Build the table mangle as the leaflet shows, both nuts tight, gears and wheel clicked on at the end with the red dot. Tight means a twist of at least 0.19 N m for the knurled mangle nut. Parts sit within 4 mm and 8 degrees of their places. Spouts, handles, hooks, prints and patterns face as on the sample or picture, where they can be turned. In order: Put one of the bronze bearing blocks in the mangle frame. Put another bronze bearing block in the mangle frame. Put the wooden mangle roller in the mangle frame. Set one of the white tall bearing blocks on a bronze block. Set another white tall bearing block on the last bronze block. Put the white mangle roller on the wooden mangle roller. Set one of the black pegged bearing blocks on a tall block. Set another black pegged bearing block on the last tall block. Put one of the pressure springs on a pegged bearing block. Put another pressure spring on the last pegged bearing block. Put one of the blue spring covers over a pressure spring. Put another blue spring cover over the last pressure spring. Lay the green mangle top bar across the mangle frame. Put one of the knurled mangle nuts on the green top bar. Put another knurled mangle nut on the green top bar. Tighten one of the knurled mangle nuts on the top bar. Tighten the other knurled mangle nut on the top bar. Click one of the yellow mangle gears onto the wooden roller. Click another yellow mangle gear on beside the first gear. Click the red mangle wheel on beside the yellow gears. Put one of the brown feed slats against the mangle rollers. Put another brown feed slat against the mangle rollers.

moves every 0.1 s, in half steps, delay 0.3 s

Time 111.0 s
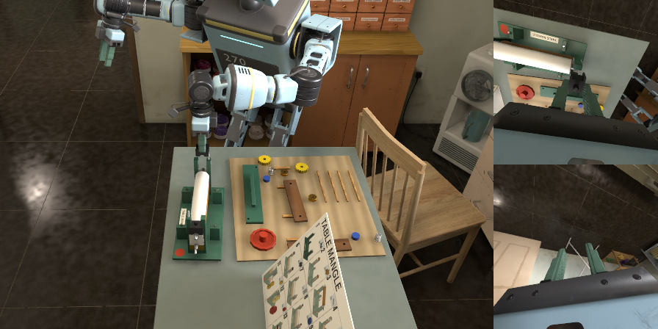C540 R391706624473594480560500420037e383685702 L480730537500600501500499600027e555683554

hold
hold
L500500500
hold
hold
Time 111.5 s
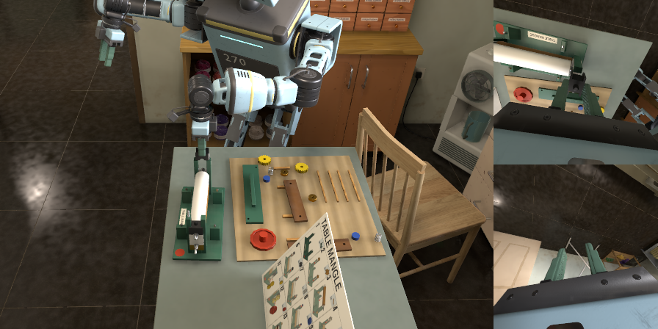C540 R391706624473594480560500420037e383685702 L480733537500600501501499600027e556683554

hold
L500502500
L500506500500498500500
L500508500
L500510500
L500510500
L500510500
L500508500
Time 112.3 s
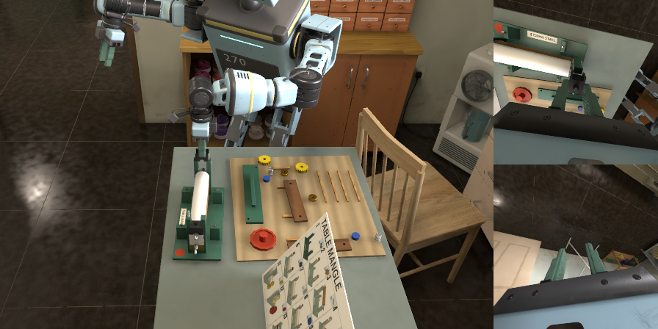C540 R391706624473594480560500420037e383685702 L480735537500600501500499600027e556684554

hold
hold
hold
L500508500
L500518500
L500534500
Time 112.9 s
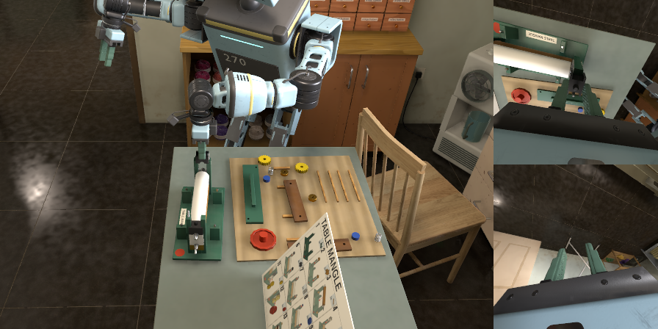C540 R391706624473594480560500420037e383685702 L480737537500600501500499600027e556685554

L500542500
L502542499497500499500
L500534500
L500524500500500500500
L500516500
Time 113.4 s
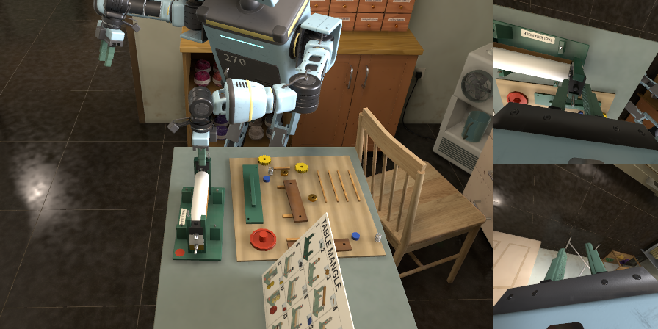C540 R391706624473594480560500420037e383685702 L480744538500600501500499600027e556688554

L500508500
L500504500
hold
hold
hold
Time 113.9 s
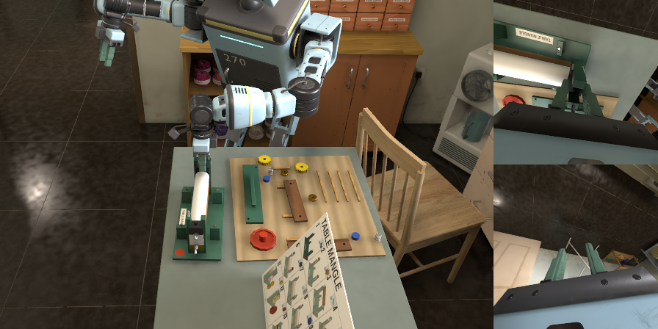C540 R391706624473594480560500420037e383685702 L480749538500600500500500600027e556691554

L500500500500500500510
hold
hold
hold
L500494500
L500482500
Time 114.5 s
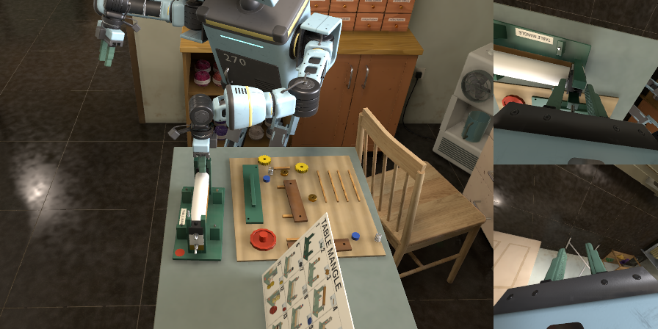C540 R391706624473594480560500420037e383685702 L480749538500600500500500600037e556691554

L500460500
L500438500
L507428503500498500500
L517432509500496500500
L541452517500492500500
L568476531500484500500
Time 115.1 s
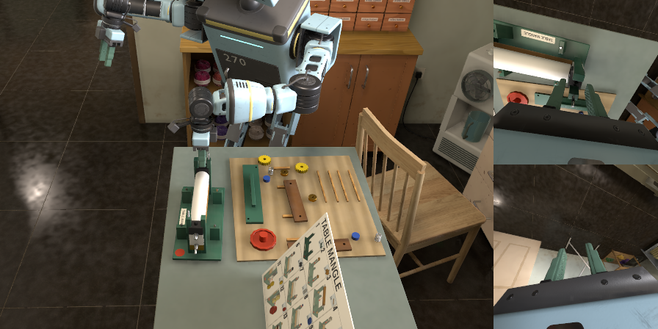C540 R391706624473594480560500420037e383685702 L480741537500600500500500600037e556688554

L591496543500478500500
L604508549500474500500
L607524550502472499500
L604542549502472499500e603516508
L599560548502472499500e597522514
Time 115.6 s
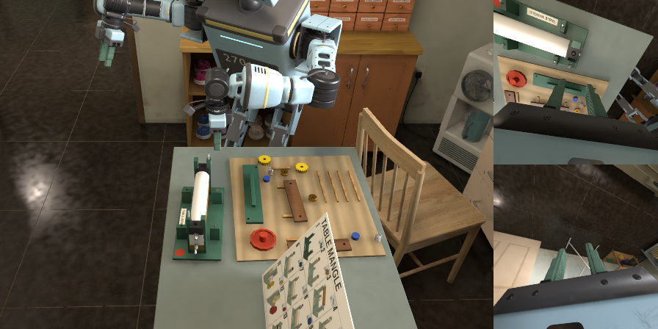C540 R391706624473594480560500420037e383685702 L494731544500600500489500599037e571683552

L591572543502472499500
L585580540502474499500
L580580536500476500500
L568576531500478500500
L549568524502484499500
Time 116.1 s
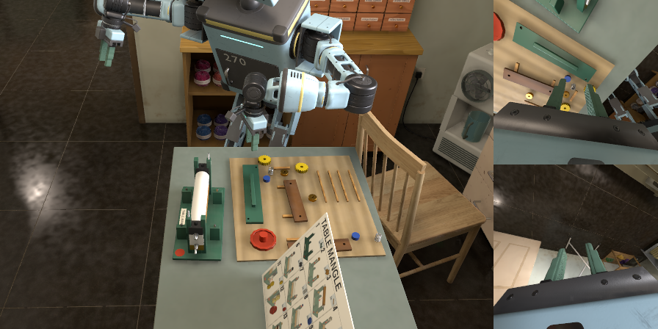C540 R391706624473594480560500420037e383685702 L521743557500600500463500593037e599688554

L530558515502490499500
L516546507
L505534501
L503524501e497502499
L500514500
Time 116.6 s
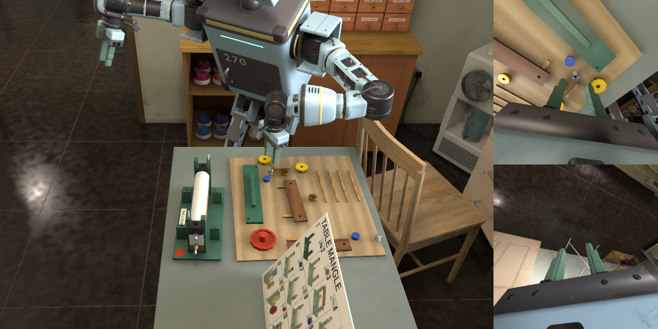C540 R391706624473594480560500420037e383685702 L537762564500600501448499585037e614697560

L497506499
hold
L500500500
hold
hold
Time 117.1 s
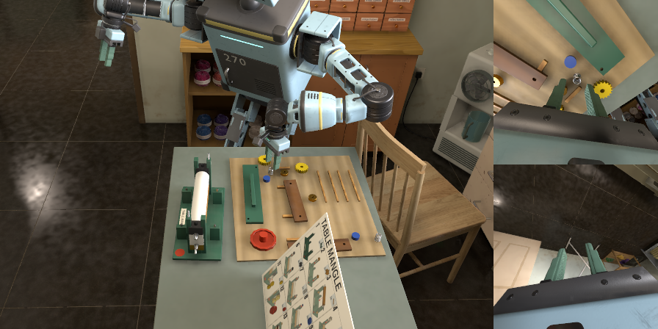C540 R391706624473594480560500420037e383685702 L538768564500600501448499585037e614698560

L498508501
L498518501
L498530501
L497534499
L497528499
L500518500
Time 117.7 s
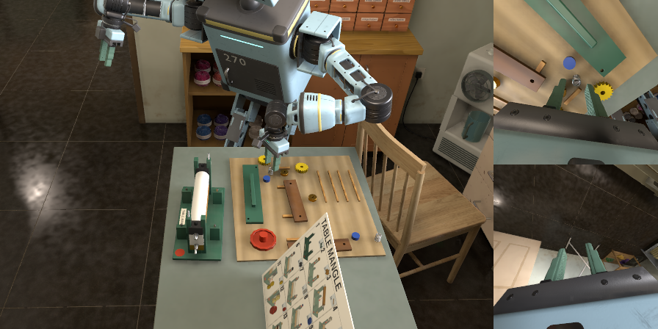C540 R391706624473594480560500420037e383685702 L537771565500600501448499585037e614699560

L500510500
L500506500
hold
hold
L500500500500500500463
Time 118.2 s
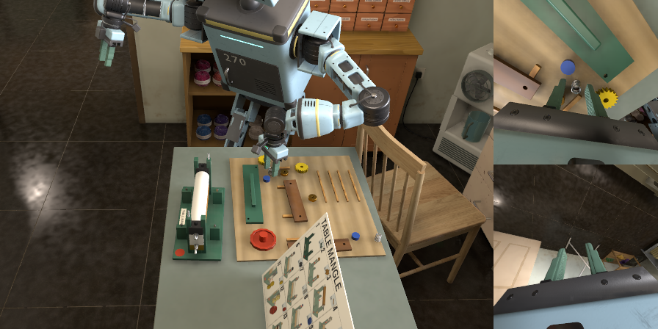C540 R391706624473594480560500420037e383685702 L537776565500600501448499585037e612702560

hold
hold
hold
hold
hold
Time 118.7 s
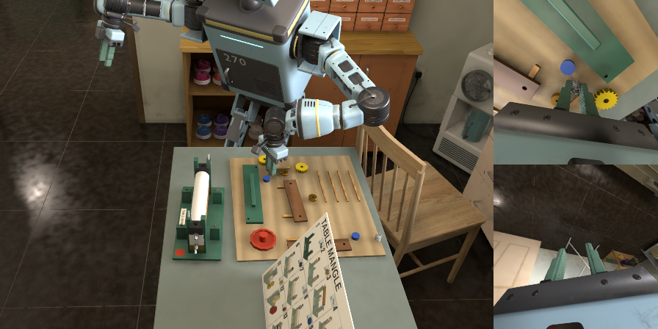C540 R391706624473594480560500420037e383685702 L537777565500600501448499585016e612702560

L500486500
L500470500
L495446499
L487426494500504500500
L461412482500512500500e471458483
L436410471500518500500
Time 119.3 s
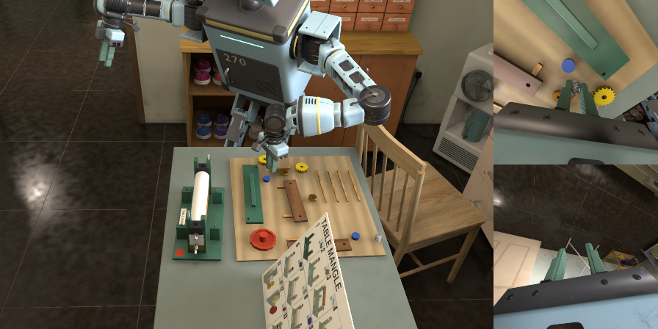C540 R391706624473594480560500420037e383685702 L537772565500600501448499585016e613701560

L416414462500524500500
L410424459500526500500
L409426457500526500500
L408426455500528500500
L406426456498528501500
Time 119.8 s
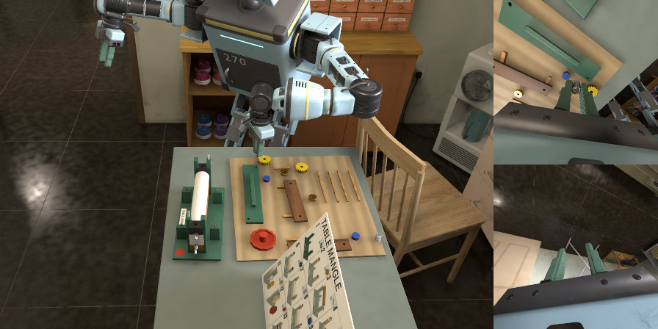C540 R391706624473594480560500420037e383685702 L522749557500600501461499592016e602692555

L406430456498526501500
L408448455500526500500
L410468456500524500500
L422498463498520501500
L437522470498514501500
